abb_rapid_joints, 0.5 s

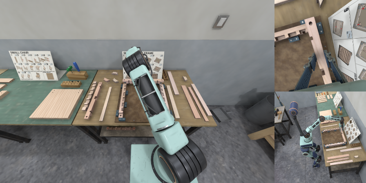R joints -28 62 -34 57 32 68 88, 673 146 92, 2 0 -100, 100 -1 2, 31. Torso joints 355. Base. Head 0 49. Camera -2 135 688, 66 0 -75, 0 -100 0
MoveAbsJ [-28.1,62.1,-33.7,57.3,32.0,67.5,88.2], vmax, fine, tool0;
g_MoveTo 31.3;
Set_torso [354.9];
Set_base [0.0,0.0,0.0];
Set_head [0.0,48.8];

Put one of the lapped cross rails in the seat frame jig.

MoveAbsJ [-28.2,64.9,-34.0,55.1,31.1,67.8,89.6], vmax, fine, tool0;
g_MoveTo 22.6;
Set_base [-0.1,0.2,0.0];
Set_head [-0.1,48.6];
